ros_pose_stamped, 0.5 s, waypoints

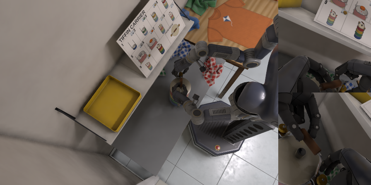R 435 54 256, 0 1 -100, 64 77 1, 28, tips 14 25 124, 24 68 125, 7 68 125, -10 40 66, -22 39 59. L 384 140 302, 30 -83 -47, -94 -34 0, 10, tips 16 -34 124, 24 -60 125, 6 -59 125, -10 -43 56, -22 -42 51. Base. Camera 207 579 1484, 29 -21 -93, -82 -55 -13
right_pose: {position: {x: 0.4350, y: 0.0540, z: 0.2561}, orientation: {x: -0.341, y: -0.940, z: -0.004, w: 0.001}}
right_gripper: {position: 0.0282}
right_thumb: {thumb_x: 0.0143, thumb_y: 0.0250, thumb_z: 0.1239}
right_index: {index_x: 0.0242, index_y: 0.0679, index_z: 0.1248}
right_middle: {middle_x: 0.0066, middle_y: 0.0684, middle_z: 0.1251}
right_ring: {ring_x: -0.0097, ring_y: 0.0400, ring_z: 0.0661}
right_little: {little_x: -0.0215, little_y: 0.0394, little_z: 0.0591}
left_pose: {position: {x: 0.3839, y: 0.1397, z: 0.3019}, orientation: {x: 0.702, y: -0.491, z: 0.423, w: 0.295}}
left_gripper: {position: 0.0101}
left_thumb: {thumb_x: 0.0156, thumb_y: -0.0344, thumb_z: 0.1237}
left_index: {index_x: 0.0245, index_y: -0.0595, index_z: 0.1249}
left_middle: {middle_x: 0.0062, middle_y: -0.0595, middle_z: 0.1248}
left_ring: {ring_x: -0.0098, ring_y: -0.0432, ring_z: 0.0556}
left_little: {little_x: -0.0217, little_y: -0.0417, little_z: 0.0511}
base: {forward: 0.0000, left: 0.0000, turn_left: 0.000}

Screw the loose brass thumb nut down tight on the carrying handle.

right_pose: {position: {x: 0.4348, y: 0.0541, z: 0.2558}, orientation: {x: -0.341, y: -0.940, z: -0.004, w: 0.001}}
right_gripper: {position: 0.0200}
right_thumb: {thumb_x: 0.0147, thumb_y: 0.0244, thumb_z: 0.1240}
right_index: {index_x: 0.0237, index_y: 0.0609, index_z: 0.1249}
right_middle: {middle_x: 0.0066, middle_y: 0.0567, middle_z: 0.1253}
right_ring: {ring_x: -0.0097, ring_y: 0.0399, ring_z: 0.0660}
right_little: {little_x: -0.0211, little_y: 0.0395, little_z: 0.0589}
left_pose: {position: {x: 0.3837, y: 0.1396, z: 0.3025}, orientation: {x: 0.703, y: -0.491, z: 0.423, w: 0.295}}
left_gripper: {position: 0.0000}
left_thumb: {thumb_x: 0.0182, thumb_y: -0.0523, thumb_z: 0.1170}
left_index: {index_x: 0.0224, index_y: -0.0528, index_z: 0.1235}
left_middle: {middle_x: 0.0053, middle_y: -0.0465, middle_z: 0.1178}
left_ring: {ring_x: -0.0099, ring_y: -0.0434, ring_z: 0.0552}
left_little: {little_x: -0.0211, little_y: -0.0408, little_z: 0.0519}
